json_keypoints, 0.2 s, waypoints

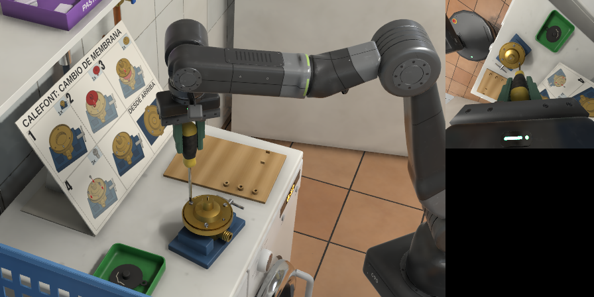R 547 -253 245, 0 0 -100, 99 -14 0, 29. Camera 923 725 1152, -31 -68 -66, -91 40 1
{"arm": {"points": [547.1, -253.5, 365.0, 522.7, -249.7, 245.1, 571.0, -256.7, 245.0]}}

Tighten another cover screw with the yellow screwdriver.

{"arm": {"points": [547.0, -253.4, 364.7, 528.1, -260.3, 244.8, 564.8, -246.0, 244.7]}}
